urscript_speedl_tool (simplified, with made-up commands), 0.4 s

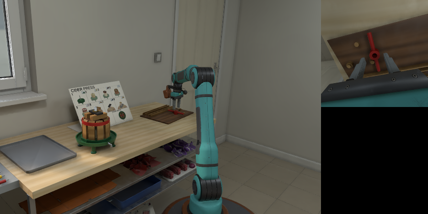R 145 603 2079, 0 100 0, -59 -1 -80, 52. Base. Camera 671, 1 28 96, 100 -4 0

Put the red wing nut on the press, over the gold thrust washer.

speedl(in_tool([-0.002, 0.002, 0.064, 0.02, 0.00, -0.02]), a=5)
rq_move(134)
set_base([0.000, 0.000, 0.000])
